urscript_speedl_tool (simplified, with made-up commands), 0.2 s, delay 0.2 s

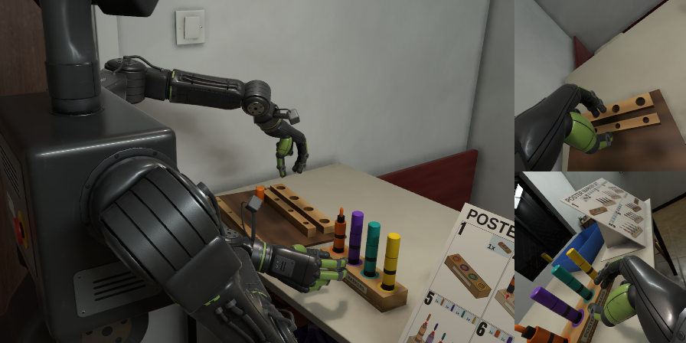R 162 561 969, 77 28 58, 60 0 -80, 33, tips 15 23 124, 24 70 125, 6 71 125, -10 40 66, -22 39 59. L 92 484 1283, 1 100 -1, -74 0 -67, 35, tips 15 -22 125, 24 -71 125, 6 -72 125, -10 -40 66, -22 -39 59. Base. Camera 1405, 1 36 93, 100 -2 0

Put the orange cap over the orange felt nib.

right: speedl(in_tool([0.000, 0.000, 0.000, 0.00, 0.00, 0.00]), a=5)
right: rq_move(168)
right: set_thumb([0.000, 0.000, 0.000])
right: set_index([0.000, 0.000, 0.000])
right: set_middle([0.000, 0.000, 0.000])
right: set_ring([0.000, 0.000, 0.000])
right: set_little([0.000, 0.000, 0.000])
left: speedl(in_tool([-0.215, -0.041, 0.079, -0.02, 0.01, 0.16]), a=5)
left: rq_move(163)
left: set_thumb([0.000, 0.000, 0.000])
left: set_index([0.000, 0.000, 0.000])
left: set_middle([0.000, 0.000, 0.000])
left: set_ring([0.000, 0.000, 0.000])
left: set_little([0.000, 0.000, 0.000])
set_base([0.000, 0.000, 0.00])
